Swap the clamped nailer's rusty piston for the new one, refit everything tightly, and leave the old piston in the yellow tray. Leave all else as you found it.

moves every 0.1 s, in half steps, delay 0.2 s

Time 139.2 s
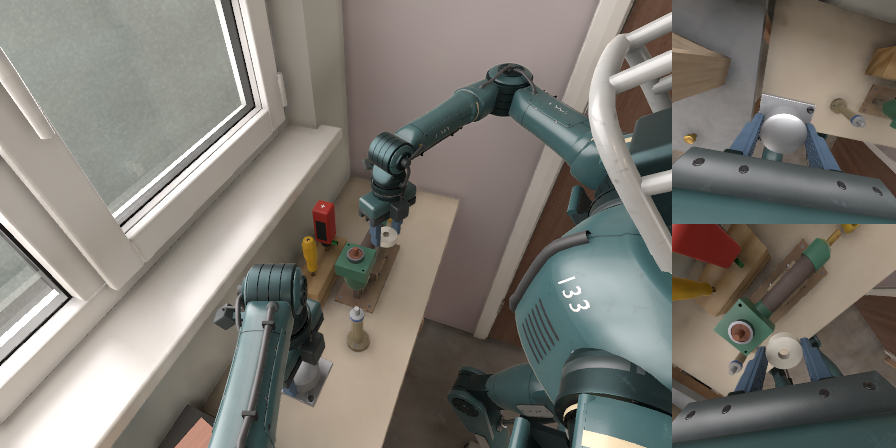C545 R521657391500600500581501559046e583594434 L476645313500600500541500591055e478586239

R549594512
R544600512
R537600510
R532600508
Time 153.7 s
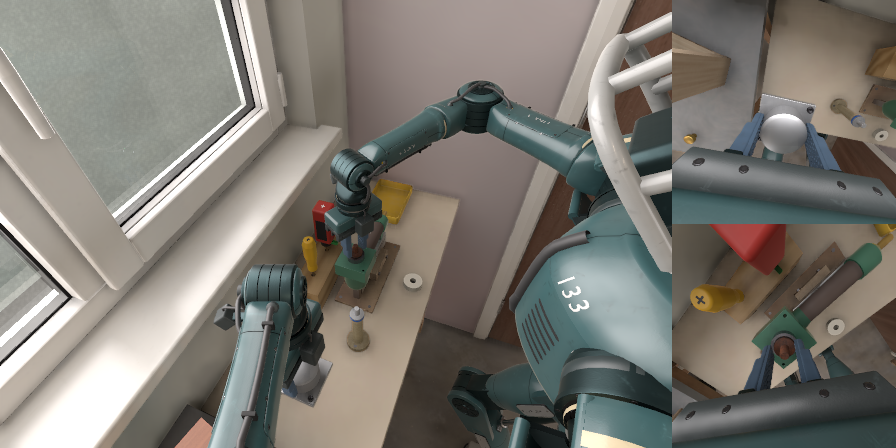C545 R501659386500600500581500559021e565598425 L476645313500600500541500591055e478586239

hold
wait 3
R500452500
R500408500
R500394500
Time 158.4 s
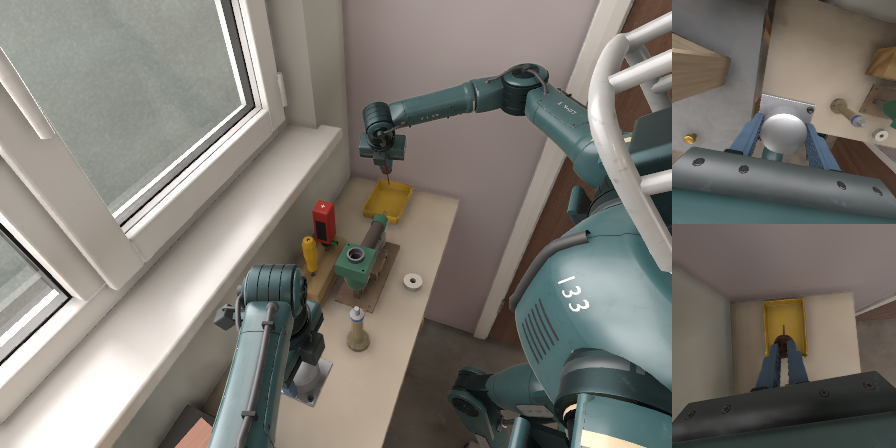C545 R526663465517589543595497468011e590598436 L476645313500600500541500591055e478586239

R509518527505508502500
R503508512503504501500
hold
hold
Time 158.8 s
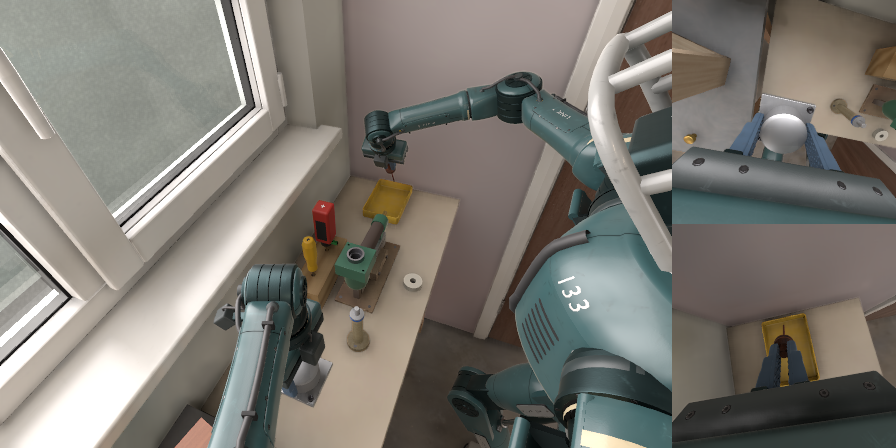C545 R529669473520587545591500460011e589600436 L476645313500600500541500591055e478586239

hold
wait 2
R502506499
R503516497
R503530497
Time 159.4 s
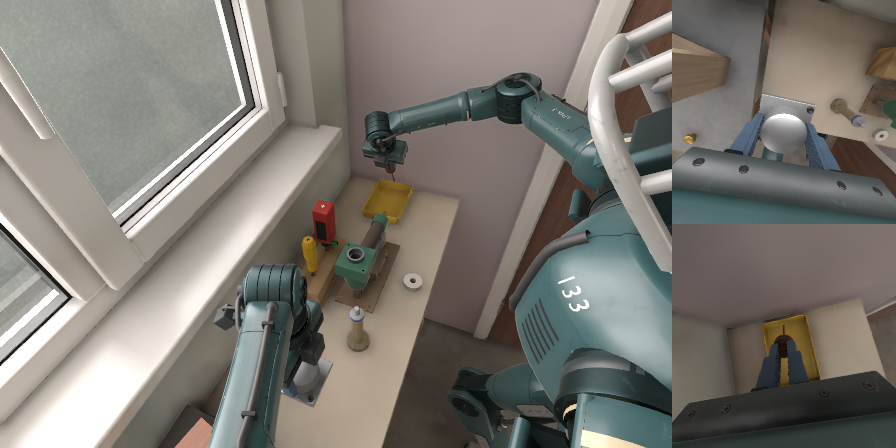C545 R529669473520587545591500459011e589601436 L476645313500600500541500591055e478586239

R503538497
R502538499
R500530500
R500522500498500501500
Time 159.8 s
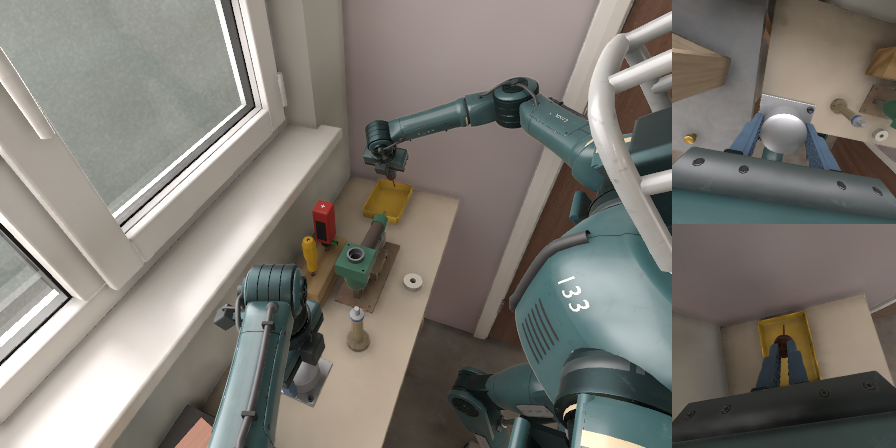C545 R530676472521587545591500459011e588604435 L476645313500600500541500591055e478586239

R500516500
hold
hold
hold
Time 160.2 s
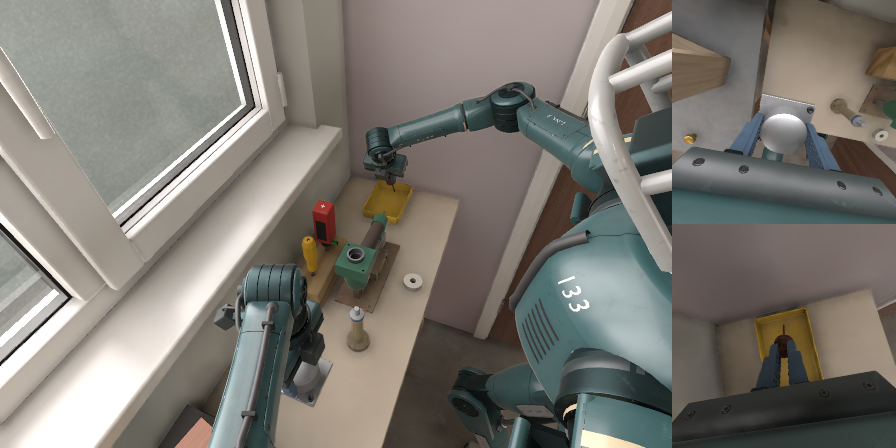C545 R530680472520587545591500459011e588605435 L476645313500600500541500591055e478586239

R502504499500500500509
R502504499498500501500
R499508494494500502500
R495510487491500504509
R490520476485500506500
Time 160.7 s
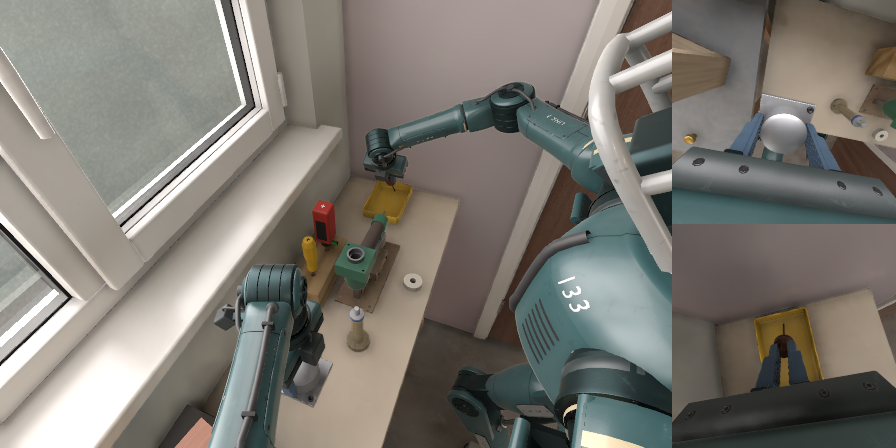C545 R530680472520587545591500459011e588605435 L476645313500600500541500591055e478586239

R485528470480500509500
R485536465476500510509
R485542465476500510500
R487544469476500510500
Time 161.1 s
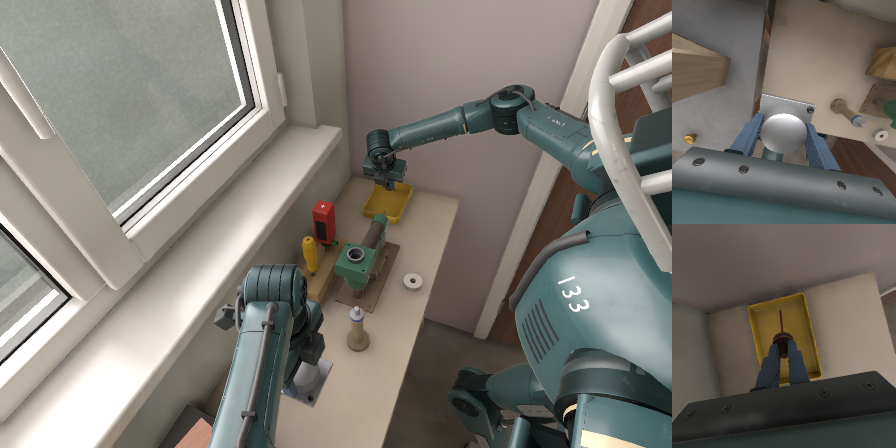C545 R528684468516592536591500459012e588607435 L476645313500600500541500591055e478586239

R489544474476500510500
R491542480479500511500
R494538485482500510500
R495528489485500506500
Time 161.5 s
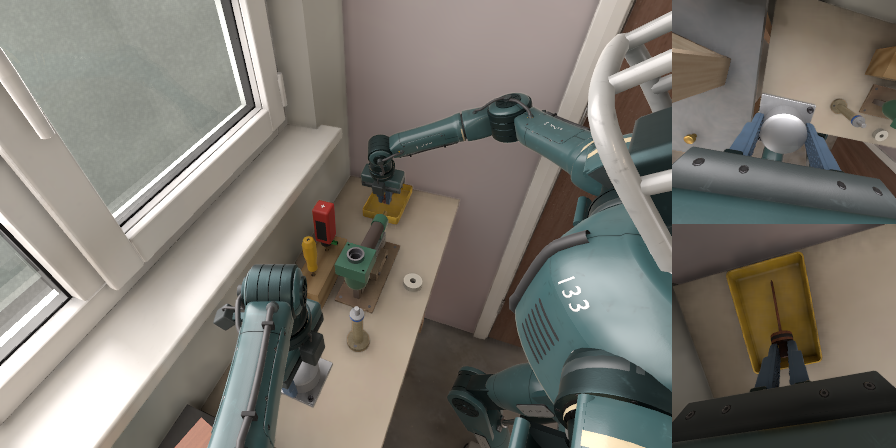C545 R525693461509598519591499459012e588612434 L476645313500600500541500591055e478586239

R497520493491500504514
hold
R500504500498500501500
hold
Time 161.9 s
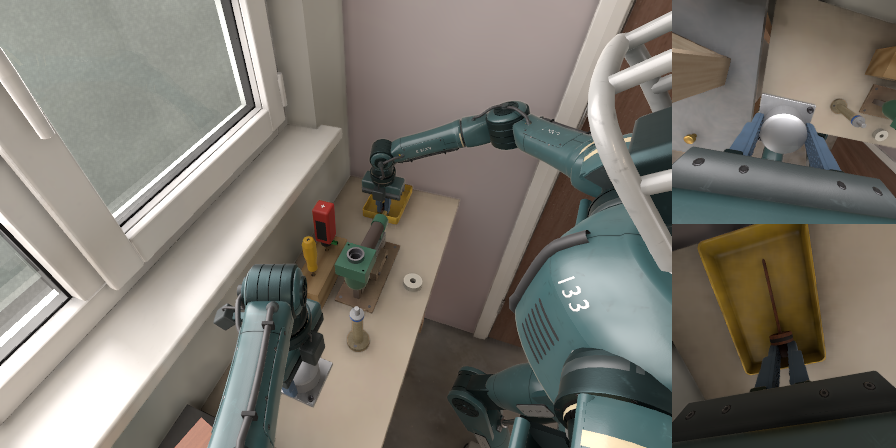C545 R524700459504600509591500459012e588615433 L476645313500600500541500591055e478586239

hold
hold
hold
hold
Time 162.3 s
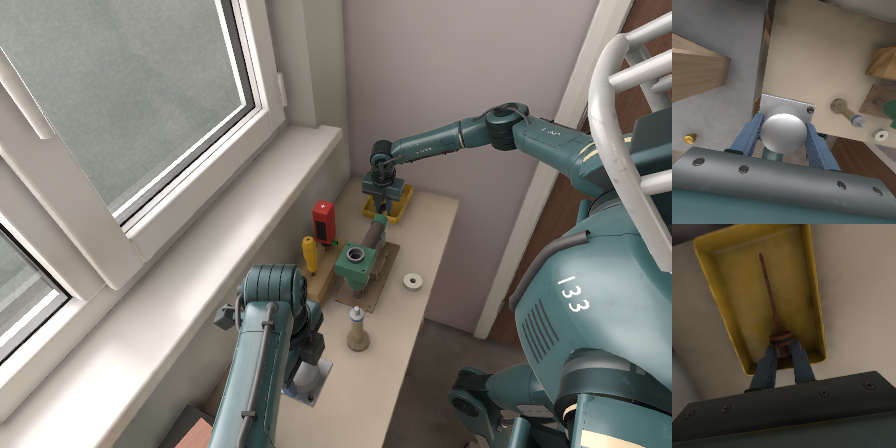C545 R523700459503600508591500459025e587616433 L476645313500600500541500591055e478586239

hold
hold
R500488500
R500474500500500500518
R500456500
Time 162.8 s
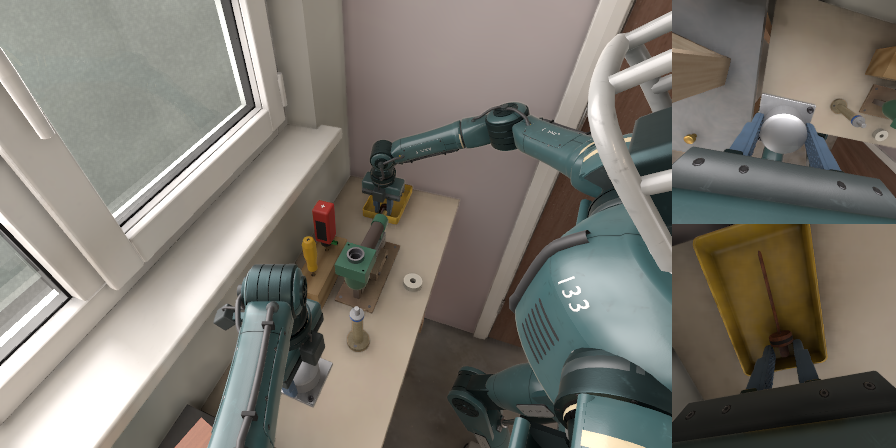C545 R524700459504600508591500459026e587616433 L476645313500600500541500591055e478586239

R499446498500498500500
R497444488500496500500e510468509
R495446472500492500500
R490434456497488499500
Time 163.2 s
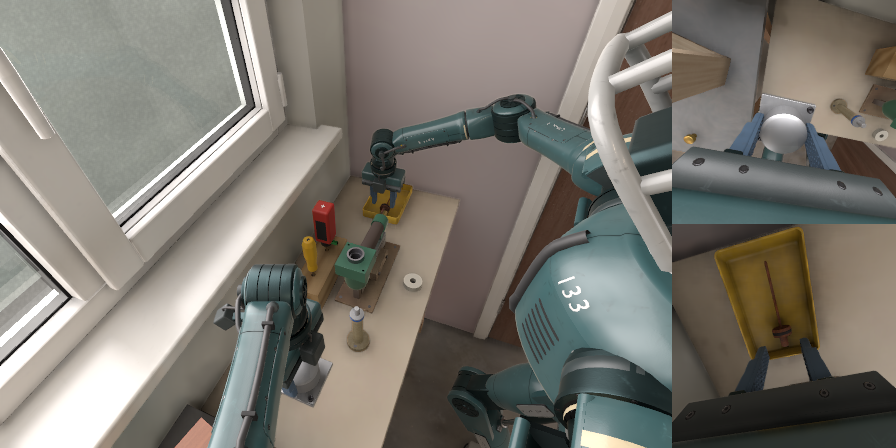C545 R523690458503600508592500460044e590612435 L476645313500600500541500591055e478586239

R487422445497484499500
R486414436498482501500
R485416430497480499500
R483432418497476499500
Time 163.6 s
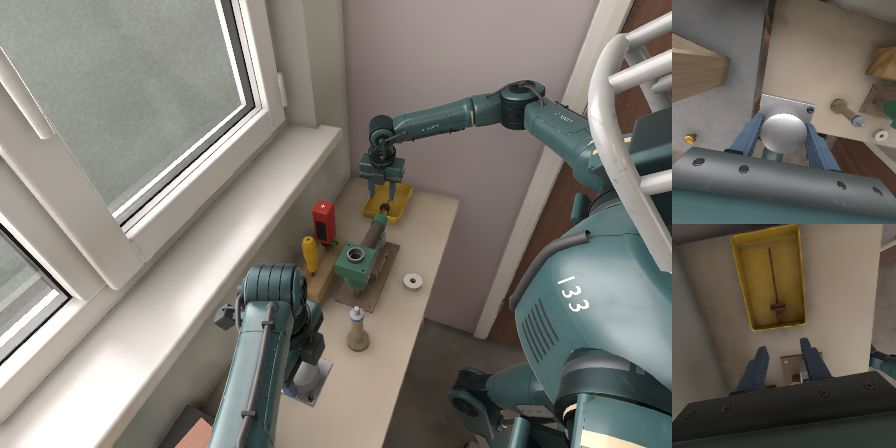C545 R521675448503600507595500469044e592605436 L476645313500600500541501591055e478586239

R479448405497472499500
R478460396497470499500
R476468397497470499500
R476472393497468499500e457482486
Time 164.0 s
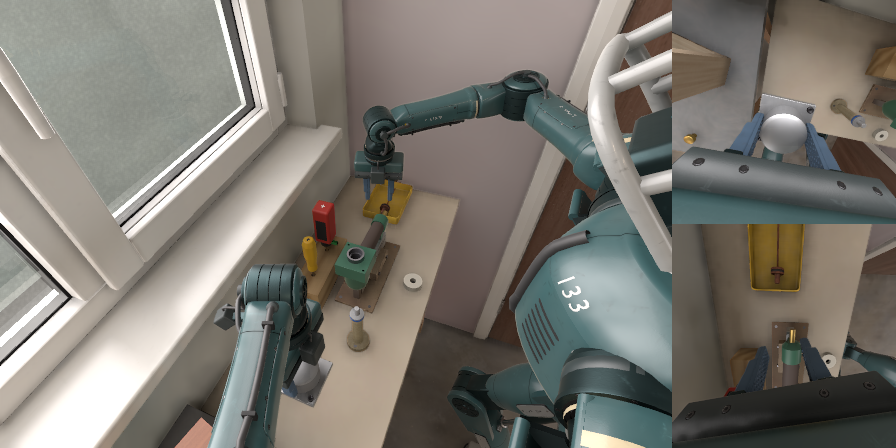C545 R516661427501600506599499490044e589599436 L476645313500600500541501591055e478586239

R477472395496468500500
R478474396496470500500
R479478400496472500500
R478488398497470499500
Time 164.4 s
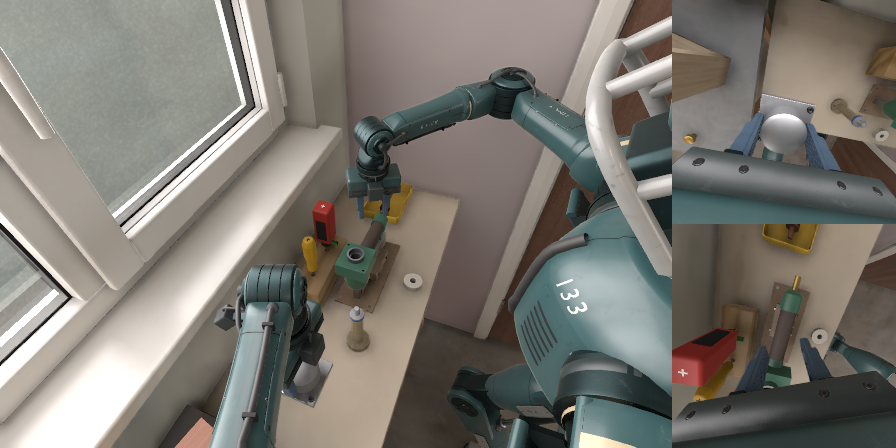C545 R512655407501600505599499511044e582596433 L476645313500600500541500591055e478587239

R476496397497470499500
R477502399497470499500
R480506406496472500500
R482518412496474502500
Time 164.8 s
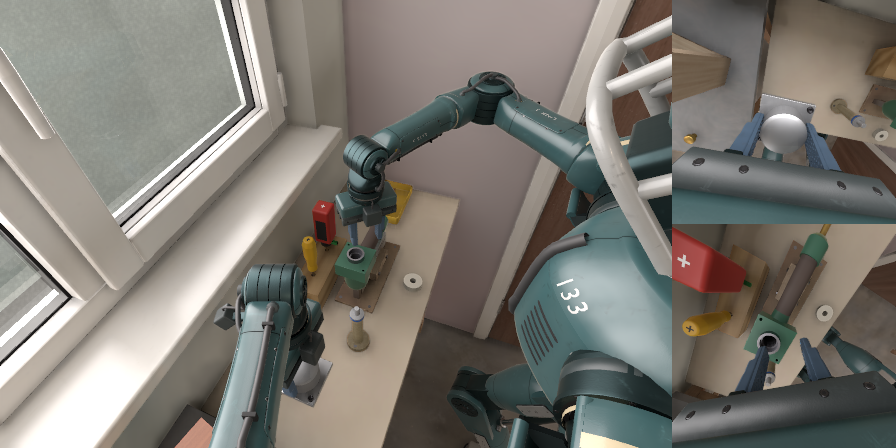C545 R506653383501600503594498535044e567595426 L476645313500600500541501591055e478586239

R483530414498476501500
R483534418497476499500
R483532425497478499500
R488524446498484501500
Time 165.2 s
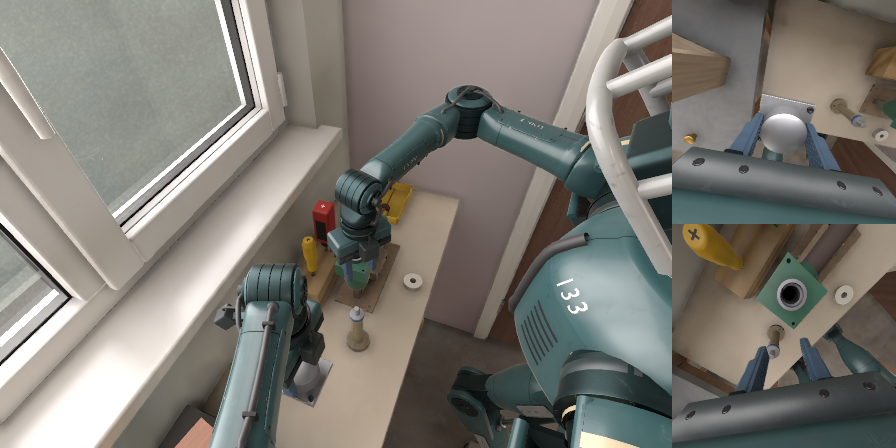C545 R503657367500600502587499550044e558597419 L476645313500600500541501591055e478586239

R494516466498490501500
R498508486
R498502496
hold
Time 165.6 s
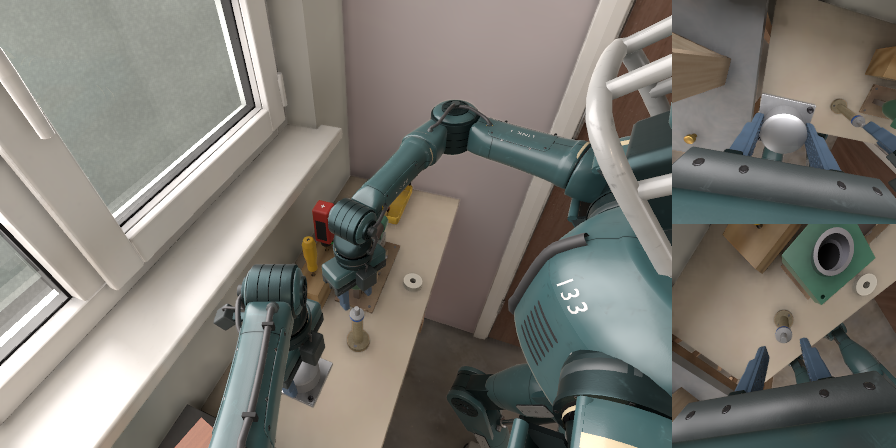C545 R500662356500600500581500559044e550601412 L476645313500600500541500591055e478586239

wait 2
R501510502500500500484
R501522502
R501536502
R501544502
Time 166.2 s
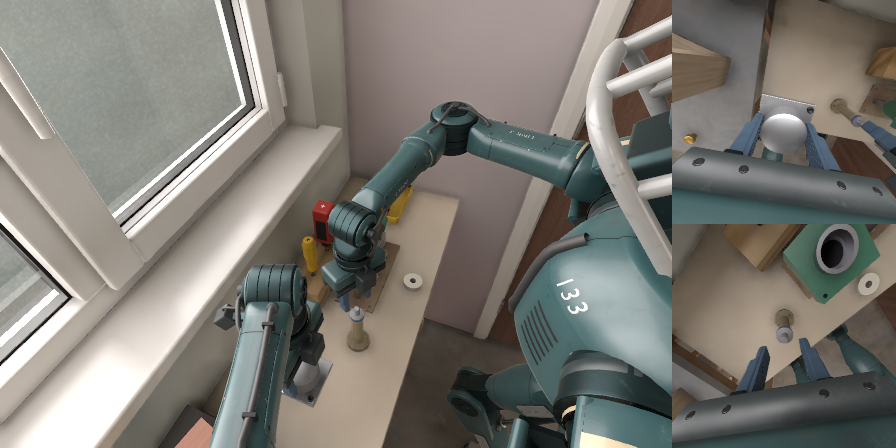C545 R500664356500600500581500559038e550601412 L476645313500600500541500591055e478586239

R501538502e498514496
R500526500e498508496
R499512498e499502498
R500506500
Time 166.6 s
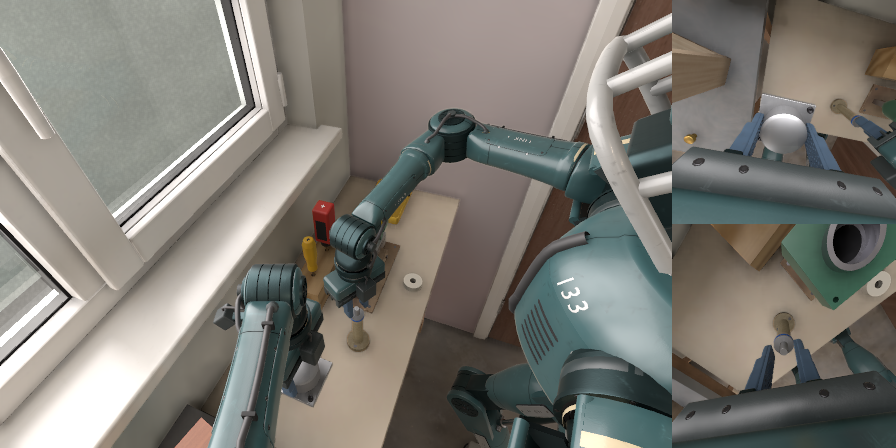C545 R500671357500600500581500559028e550605412 L476645313500600500541501591055e478586239

hold
R500498500500500500472
hold
hold
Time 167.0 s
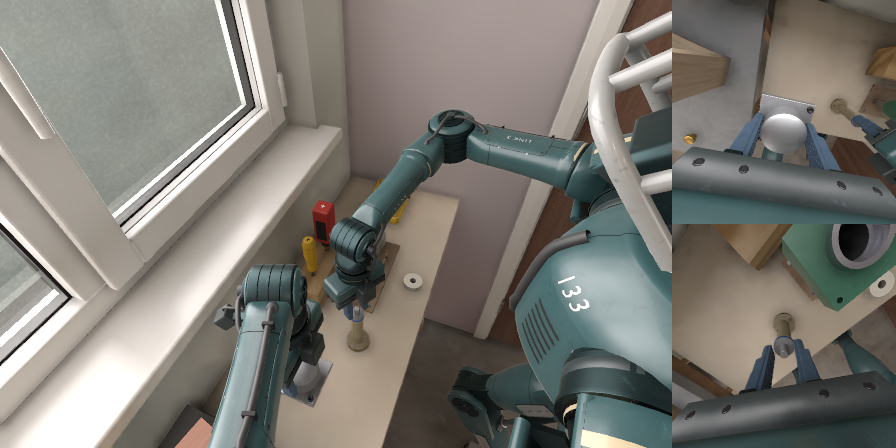C545 R500673357500600500581500559027e550605411 L476645313500600500541500591055e478586239

R500500500
hold
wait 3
R500490500
R500476500
